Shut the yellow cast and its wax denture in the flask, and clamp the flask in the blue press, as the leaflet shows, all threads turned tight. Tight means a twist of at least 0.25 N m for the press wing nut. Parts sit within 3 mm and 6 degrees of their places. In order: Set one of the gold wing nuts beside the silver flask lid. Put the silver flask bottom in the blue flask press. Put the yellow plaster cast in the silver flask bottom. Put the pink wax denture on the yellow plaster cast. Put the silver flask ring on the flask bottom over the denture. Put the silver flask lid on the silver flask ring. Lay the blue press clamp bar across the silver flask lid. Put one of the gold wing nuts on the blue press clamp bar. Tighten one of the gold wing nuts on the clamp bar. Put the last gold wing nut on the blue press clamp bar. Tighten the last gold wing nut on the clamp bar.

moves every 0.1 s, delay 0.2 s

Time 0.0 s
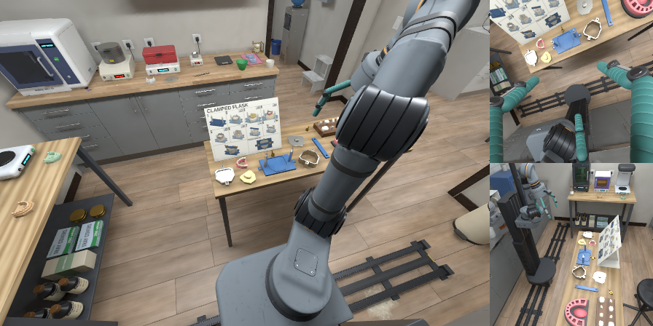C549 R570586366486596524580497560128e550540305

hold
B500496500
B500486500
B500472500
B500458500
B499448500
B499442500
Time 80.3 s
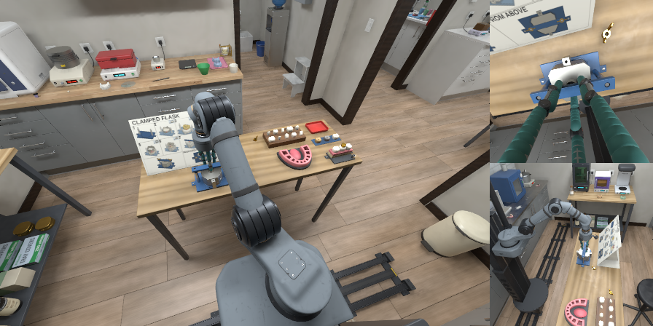C549 R457674399498600501568501573038e483571354

hold
R500502500
R500506500
R500507500
R500505500
R500502500
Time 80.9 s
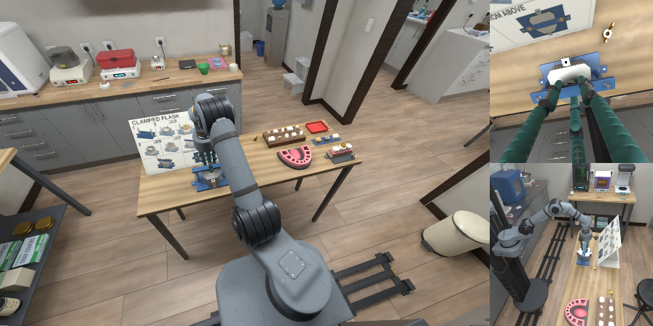C549 R457676399498600501568501573038e482572354

hold
hold
R500502500500500501513
hold
hold
hold
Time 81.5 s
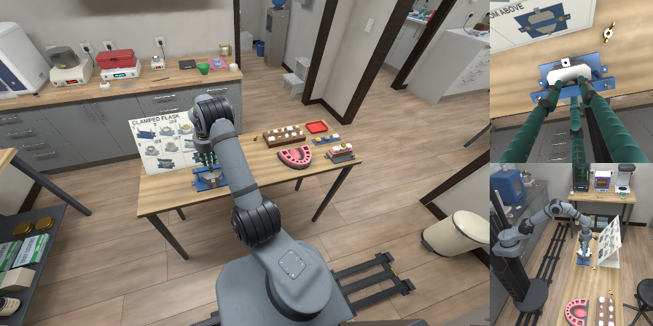C549 R457677400498600502568500573038e482572355

hold
hold
hold
hold
R500495500
R500489500
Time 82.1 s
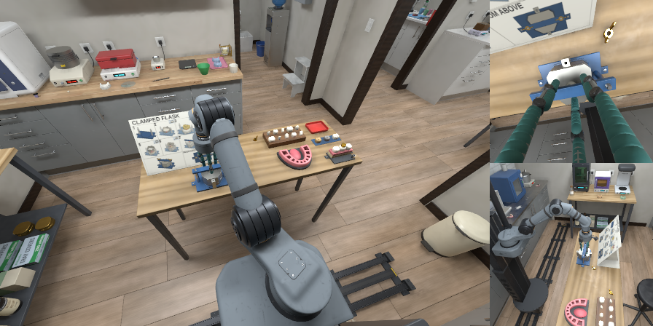C549 R457677400498600501568501573052e482572355

R500484500
R500483500
R500486499
hold
R500499500
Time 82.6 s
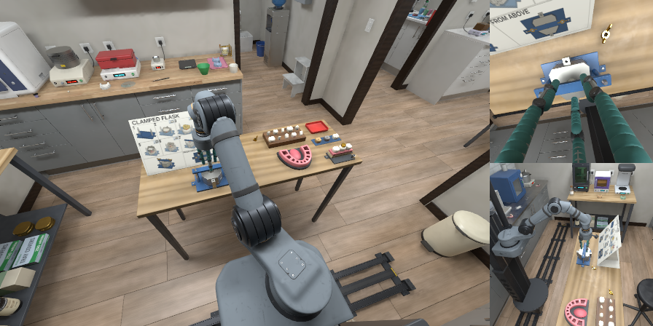C549 R457670400498600501568501573052e483569353

hold
hold
R503493503501493499488
R507486508503485499500
R511490513504476498500
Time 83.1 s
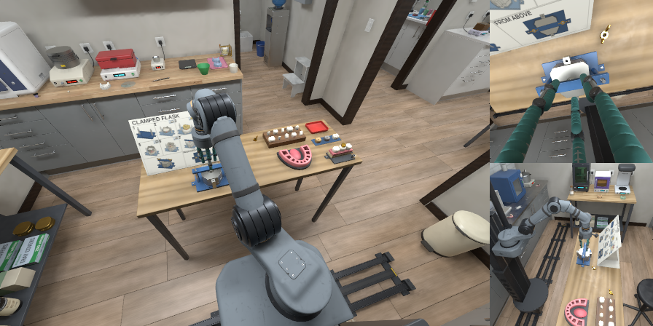C549 R457669399498600501567500574052e484568352

R514498516505469497500
R515503518505465496500
R516505519506463495500
R516506520506463495500
R516506519506463494500
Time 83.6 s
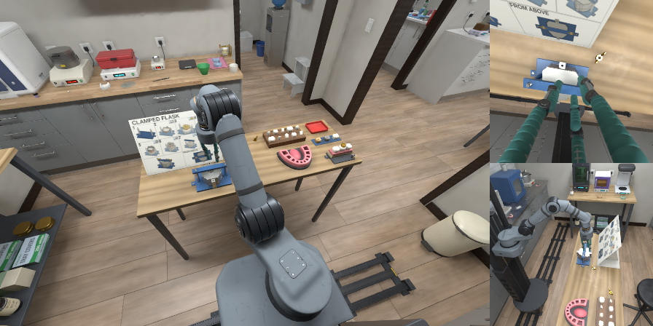C549 R463667408500600510520490598040e488567354

R516506519505463493500
R515506519505463492500
R516506520505464491500
R516506520505464490500
R516506519505464489500
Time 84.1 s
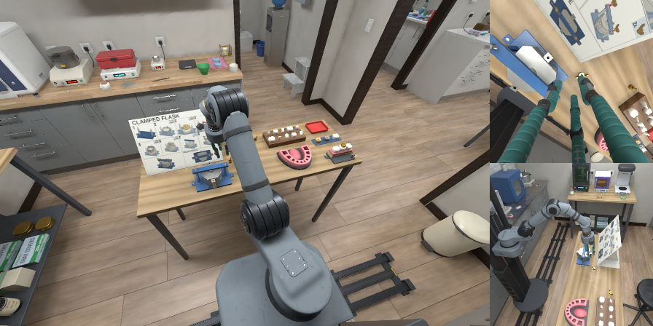C549 R471670417502598520457483589040e492567357

R516506519505464489500
R516505519504465488500
R516505519504465487500
R516506519504465486500
R516506519504466485500
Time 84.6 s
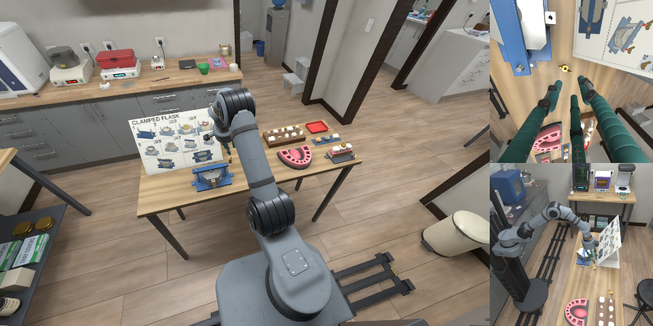C549 R479673428505595532409491540040e497569361

R516506519504466484500
R516505519503466484500
R516505519503467483500
R516505520503467482500
R516506519503467481500
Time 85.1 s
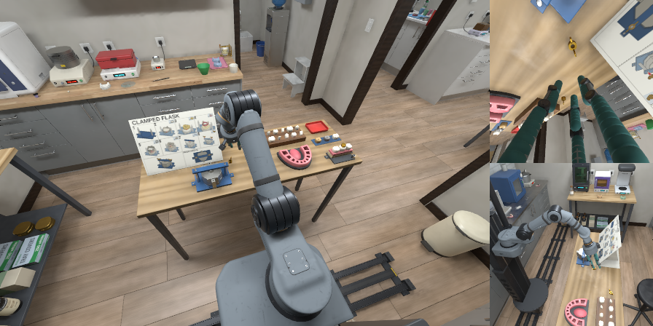C549 R489677440507590543407522470040e502573366

R515506519503468481500
R516505519503469480500
R516505520502469479500
R516505520502470478500
R516505520502470478500
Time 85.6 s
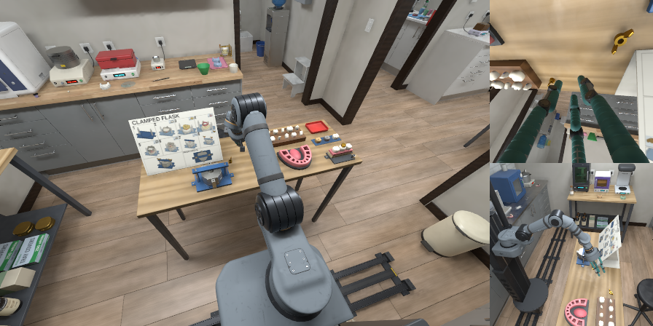C549 R497680450509584554454552427040e506579370

R516505519502471477500
R516505520502471476500
R515505520502471476500
R515505520502472475500
R514504520502474475500
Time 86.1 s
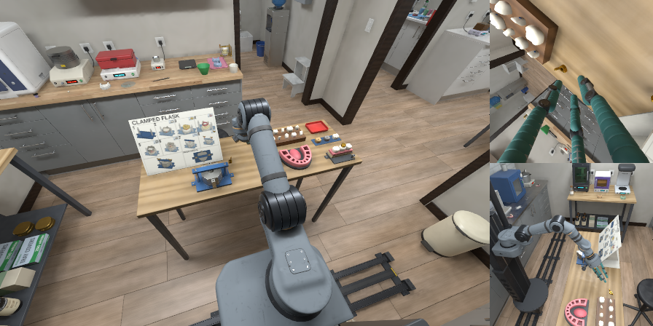C549 R506683461511577563524559423040e511586375

R514504518501476476500
R511503514501481481500
R509502510501486486500
R505501506501493492500
hold
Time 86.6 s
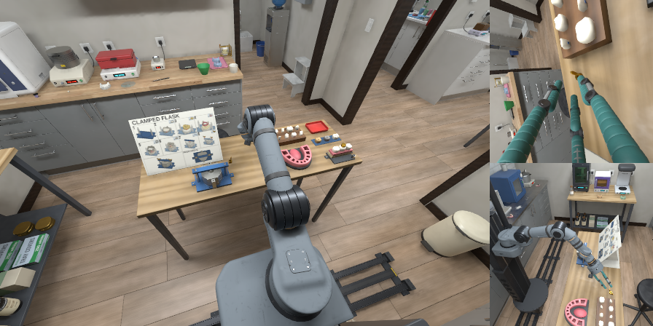C549 R513685469513571570573541445040e514592377

R499500500500500500500
hold
hold
R500500500
hold
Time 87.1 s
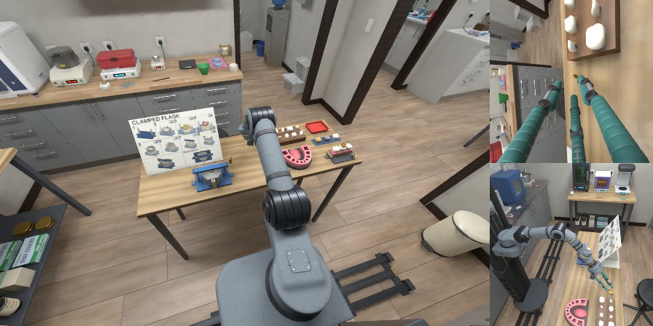C549 R514686471513569571579536450040e515593378

hold
hold
R500508504500501500500
R501517509500502500500
R502523513
R503523515
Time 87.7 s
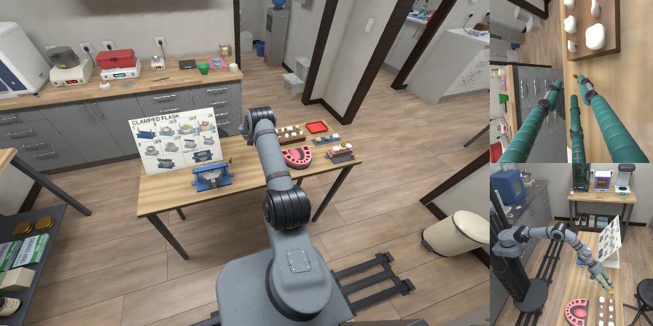C549 R513688472514569571578536449040e514597379

R502517511500500500500
R501510507
R500504504
hold
hold
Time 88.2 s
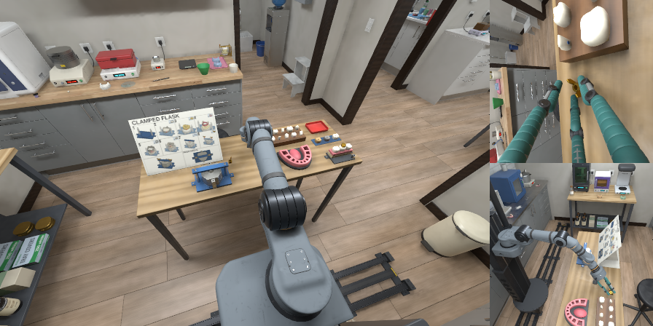C549 R514697478515569570578536448040e514609381

hold
R500500500500500500460
hold
hold
hold
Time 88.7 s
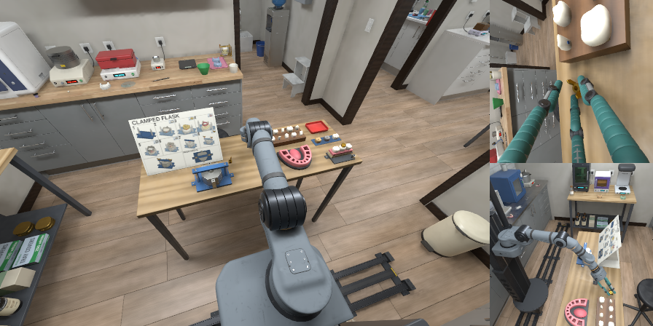C549 R515697478514569571578536448038e514609381

hold
hold
hold
hold
R499498500
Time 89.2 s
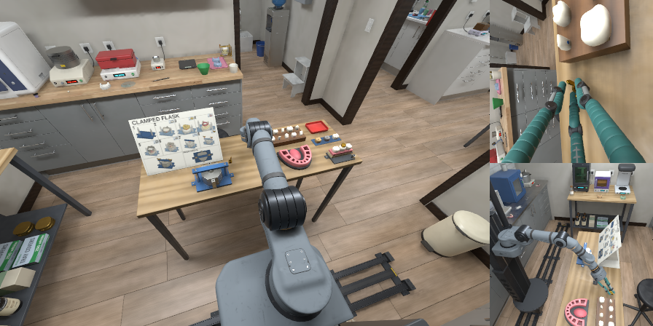C549 R515697478515569571578536448023e514609381

R496492496
R492485490
R482480479
R474478469
R466479461
